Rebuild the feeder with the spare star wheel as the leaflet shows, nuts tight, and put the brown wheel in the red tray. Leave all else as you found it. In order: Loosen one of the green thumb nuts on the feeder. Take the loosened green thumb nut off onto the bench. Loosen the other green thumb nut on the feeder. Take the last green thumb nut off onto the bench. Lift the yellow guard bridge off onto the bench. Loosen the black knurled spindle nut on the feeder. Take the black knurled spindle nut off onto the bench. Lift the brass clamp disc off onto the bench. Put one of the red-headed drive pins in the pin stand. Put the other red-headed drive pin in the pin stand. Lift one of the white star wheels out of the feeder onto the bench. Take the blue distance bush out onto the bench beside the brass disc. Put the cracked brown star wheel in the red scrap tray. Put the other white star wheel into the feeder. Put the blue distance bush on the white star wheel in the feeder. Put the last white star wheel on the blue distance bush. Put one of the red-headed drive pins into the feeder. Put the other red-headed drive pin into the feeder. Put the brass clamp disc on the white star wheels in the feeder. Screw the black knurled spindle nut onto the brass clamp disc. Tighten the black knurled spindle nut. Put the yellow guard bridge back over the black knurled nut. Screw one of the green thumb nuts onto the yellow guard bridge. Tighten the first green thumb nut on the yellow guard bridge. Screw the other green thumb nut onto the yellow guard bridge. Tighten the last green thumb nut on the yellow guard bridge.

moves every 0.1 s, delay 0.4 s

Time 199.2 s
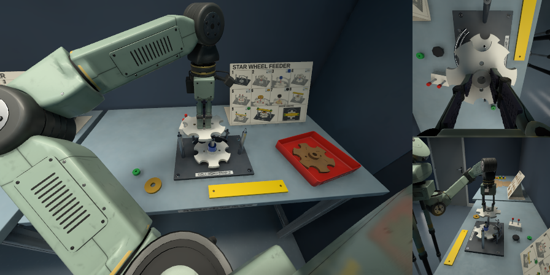C544 R502570346499600500508500400036e432534293 E475543

hold
hold
hold
hold
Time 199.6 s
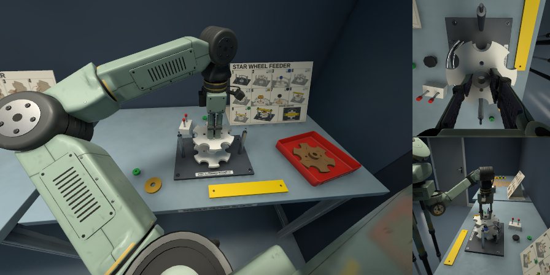C544 R509579344500600500508500400036e433540300 E475543

R500500500
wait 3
R500500500
R500502501
R499504501
R500505500500501500500
R500505500
R500505500
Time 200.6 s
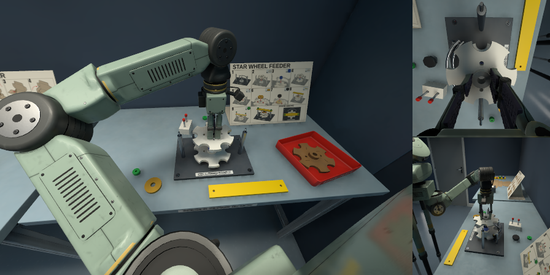C544 R508579344500600500508500400036e433540300 E475543

R500505500
R500505500
R500505500
R500505500
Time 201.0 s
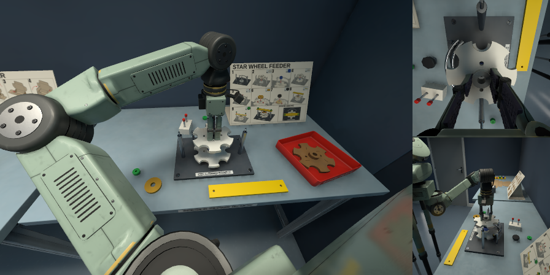C544 R508582344500600500507500400036e433541300 E475543

R500505500
R500505500
R500505500
R500505500
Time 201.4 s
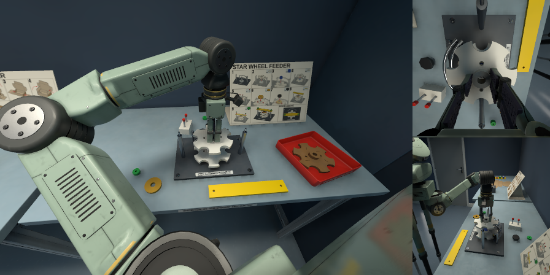C544 R508584344500600500507500400036e432542300 E475543

R500504500
R500504500
R500505500
R500506500
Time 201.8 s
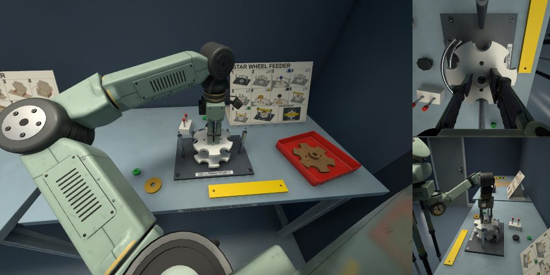C544 R508586345500600500507500400036e432543300 E475543

R500505500
R500504500
R500504500
hold
